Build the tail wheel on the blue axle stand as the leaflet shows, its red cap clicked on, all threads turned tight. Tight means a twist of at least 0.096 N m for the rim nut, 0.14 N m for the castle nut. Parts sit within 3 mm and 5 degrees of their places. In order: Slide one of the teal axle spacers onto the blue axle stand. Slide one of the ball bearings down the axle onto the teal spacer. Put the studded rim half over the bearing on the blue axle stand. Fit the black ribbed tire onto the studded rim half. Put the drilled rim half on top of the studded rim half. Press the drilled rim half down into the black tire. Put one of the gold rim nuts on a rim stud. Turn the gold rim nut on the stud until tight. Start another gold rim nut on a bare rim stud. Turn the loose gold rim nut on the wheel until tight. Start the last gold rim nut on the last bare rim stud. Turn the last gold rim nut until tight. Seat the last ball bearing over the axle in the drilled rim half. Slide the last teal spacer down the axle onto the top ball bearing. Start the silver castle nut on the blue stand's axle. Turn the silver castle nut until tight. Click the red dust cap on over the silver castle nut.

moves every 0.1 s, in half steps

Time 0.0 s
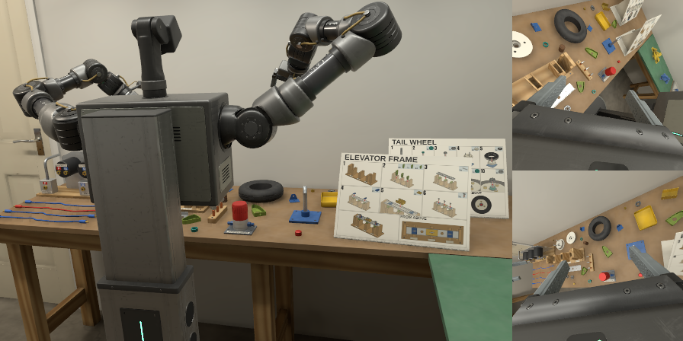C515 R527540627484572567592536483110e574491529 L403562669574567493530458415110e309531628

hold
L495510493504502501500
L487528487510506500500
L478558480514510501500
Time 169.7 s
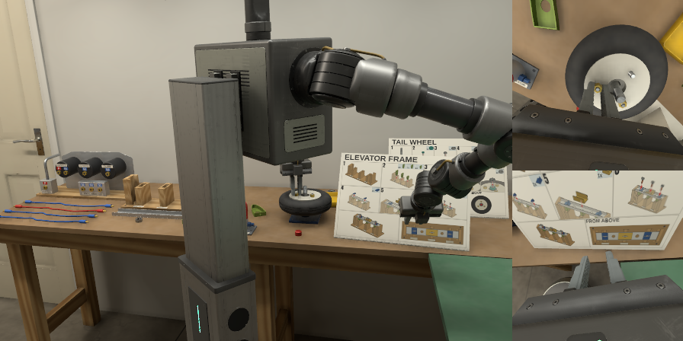C515 R614631562508571570599500489030e632545465 L533634643500600500600500504013e492536678

L502500501500622500500
L502500501500622500500
L502502501501624498500e511488499
L502502501501624498500
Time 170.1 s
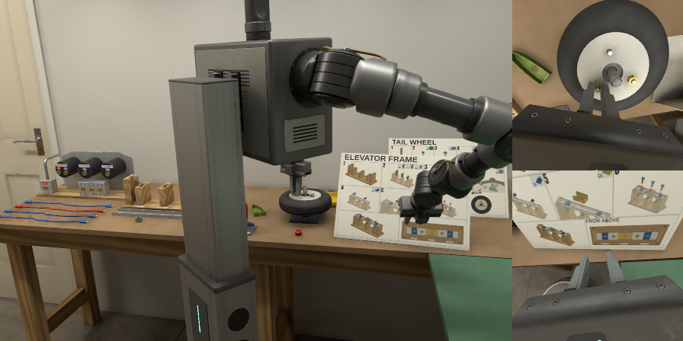C515 R614631562508571570599500489030e632545465 L532634643500600500567500426013e493534678

L503500500500622500500
L504500501500624500500
L503500500500624500500e511488499
L503502500498624499500
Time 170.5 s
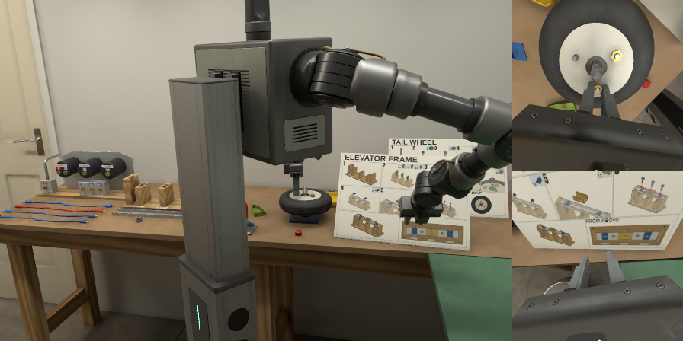C515 R614631562508571570599500489030e632545465 L532634643499600500486500401013e495532678

L503502500498624499500
L503502500498622499500
L503500500500622500500e511488499
L504500498500622500500
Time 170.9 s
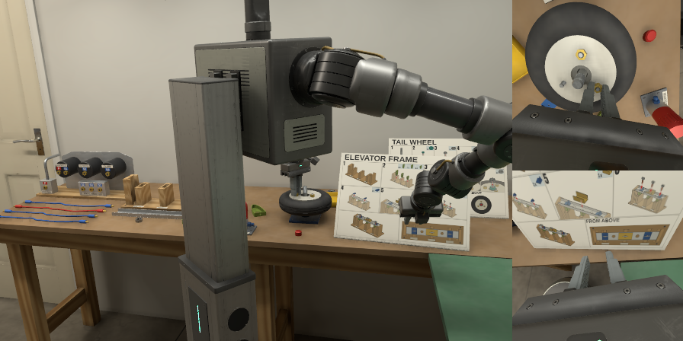C515 R614631562508571570599500489030e632545465 L532634643499600500416500446013e496530678

L504500498500624500500
L501500498498624499500e511484499
L501500498498614499500
L501500498500574500500
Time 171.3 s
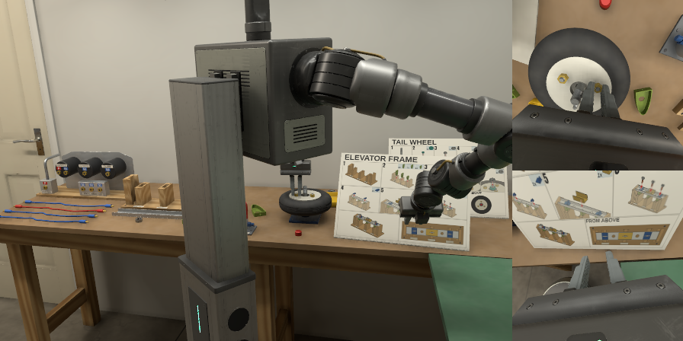C515 R614631562508571570599500489030e632545465 L533634643500600500403500525013e498527678

L501500498500532500500
hold
hold
L501500498500498500510
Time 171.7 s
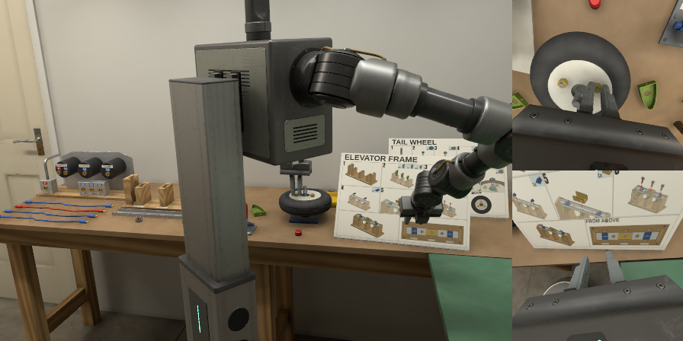C515 R614631562508571570599500489030e632545465 L533634643500600500405500531013e499527678

L501500498500498500507
hold
hold
L499500502500492500500
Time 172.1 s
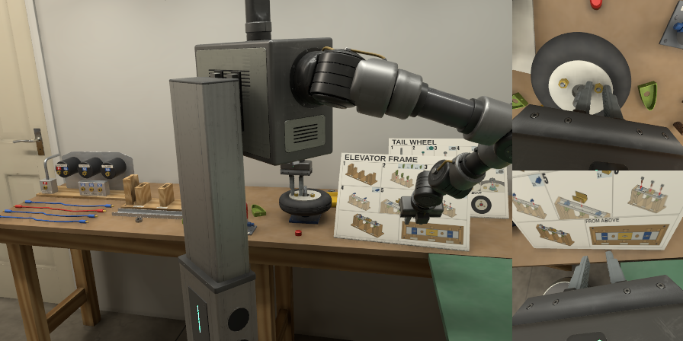C515 R615631562508571570599500489030e632545465 L533634643500600500405500530020e499527678

L499500502500452500500
L499500502500408500500
L500500503501384498500
L500500503500376500500
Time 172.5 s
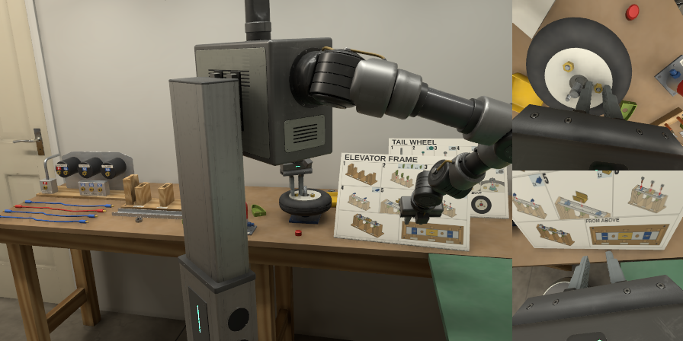C515 R614631562508571570599500489030e632545465 L533634643500600500405500468020e497529678

L500500500500376500500e494508501
L500500500500376500500
L502498501500376500500
L500500500500376500500
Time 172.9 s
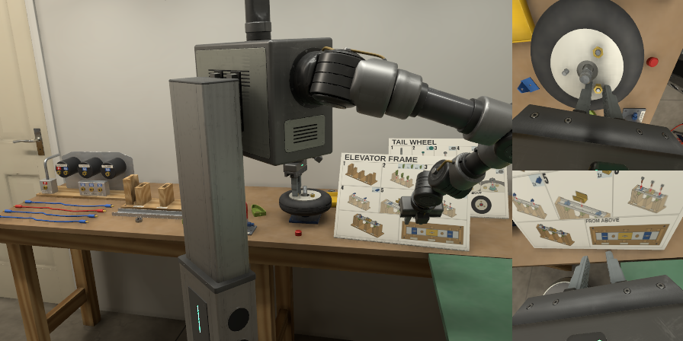C515 R614631562508571570599500489030e632545465 L533634643500600500464500407020e495531678

L500500500500378500500e496508499
L498500499500376500500
L500500500500376500500
L500500500500378500500
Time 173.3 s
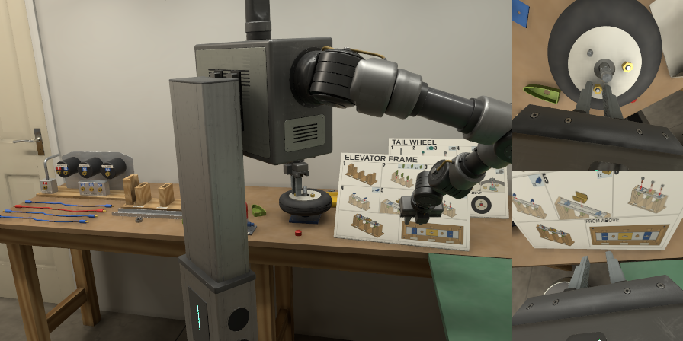C515 R614631562508571570599500489030e632545465 L533634643500600500549500413020e494533678

L500500500500376500500e496508499
L499500502502376501500
L500500500502378501500
L500500500500378500500
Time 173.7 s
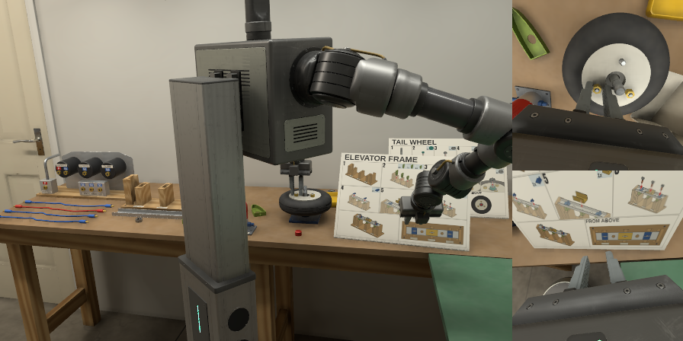C515 R614631562508571570599500489030e632545465 L533634643500600500598500481020e493535678

L500500500500378500500e494506501
L502498504500378500500
L500500500500378500500
L498500499500376500500
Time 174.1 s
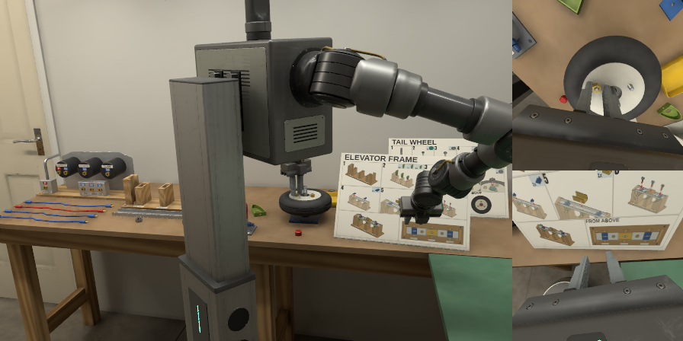C515 R614631562508571570599500489030e632545465 L533633643500600500578500563020e491537678

L500502500500376500500e496508499
L502502501500376500500
L500500500500378500500
L498500499500384500480
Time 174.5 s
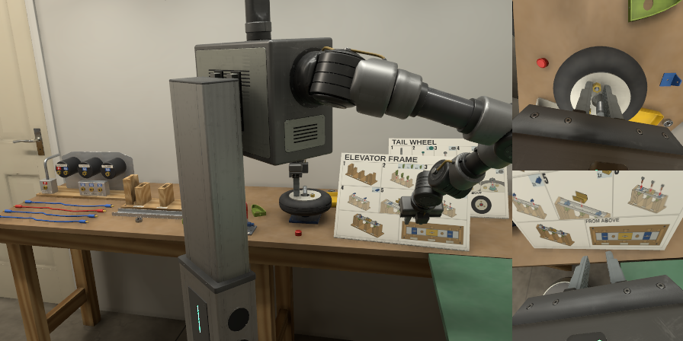C515 R614631562508571570599500489030e632545465 L533634643500600500502500600020e490539678

L500498500500424500500
hold
hold
L500500500500508500500
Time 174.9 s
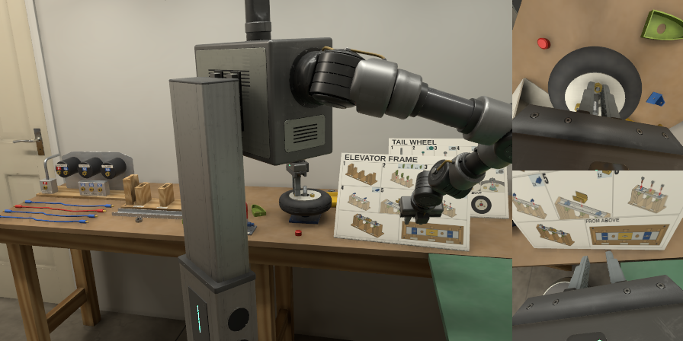C515 R614631562508571570599500489030e632545465 L533634643500600500480500598013e490540677

L500500500500550500500e506488502
L500500500500596500500
L500500500500620500500
L500500500500624500500
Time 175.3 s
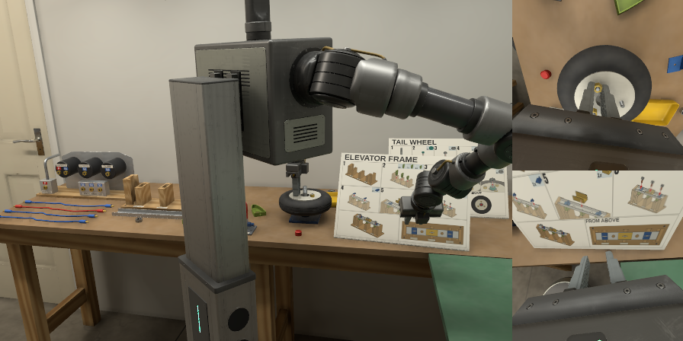C515 R614631562508571570599500489030e632545465 L533634643500600500544500590013e491539678

L500500500500624500500
L500500500500626500500e509486502
L502500501500628500500
L502500501500628500500
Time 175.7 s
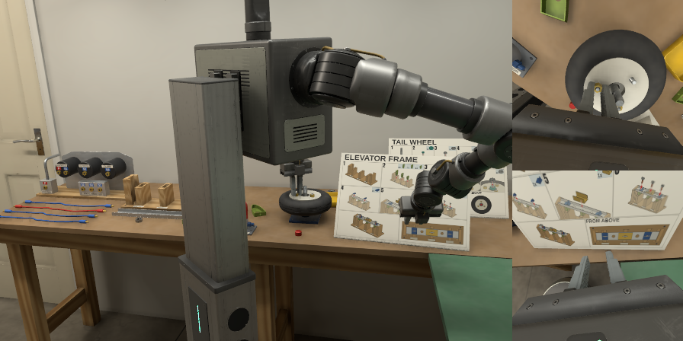C515 R614631562508571570599500489030e632545465 L533634643499600500598501522013e492536678

L502500501501624498500
L502500501501624498500e506488502
L502500501500626500500
L503500502500626500500
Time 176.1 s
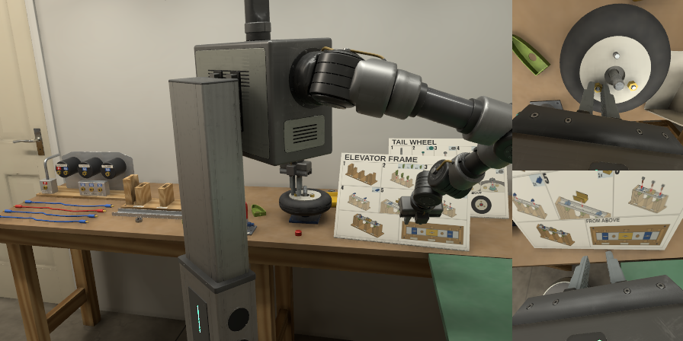C515 R614631562508571570599500489030e632545465 L532634643499600500578501438013e493535678

L504500501500626500500
L504500501498626499500e507486501
L503500500498626499500
L503500500500626497500
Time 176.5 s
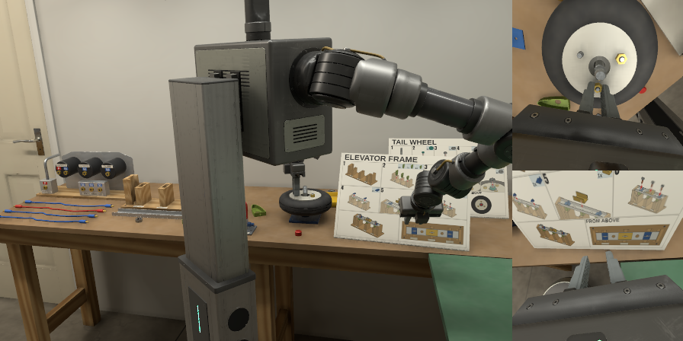C515 R614631562508571570599500489030e632545465 L532634643499600500501500400013e495532678

L503500500501626498500
L503500500500626500500e510486500
L503500500500626500500
L503500500498626499500
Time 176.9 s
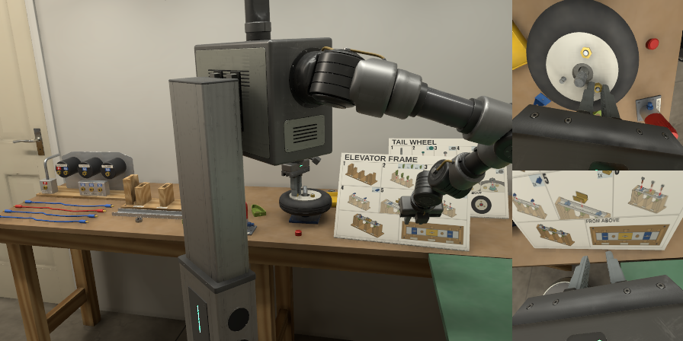C515 R614631562508571570599500489030e632545465 L533634643500600501423500436013e496530678

L503500500498626499500
L503500500500616500500e511486499
L501500498500576500500
L501500496500534500500
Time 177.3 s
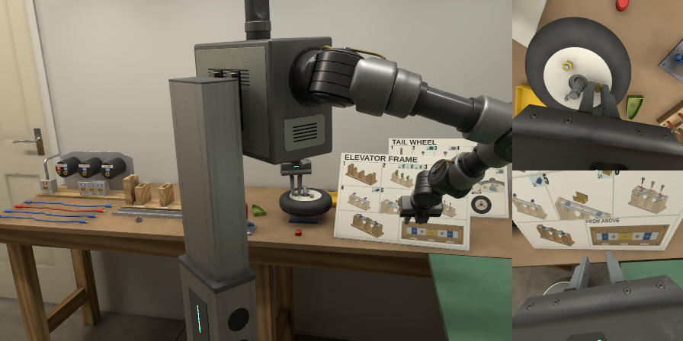C515 R614631562508571570599500489030e632545465 L533634644500600501400500497013e498528678

hold
L502500494
L502500494497500500500
hold
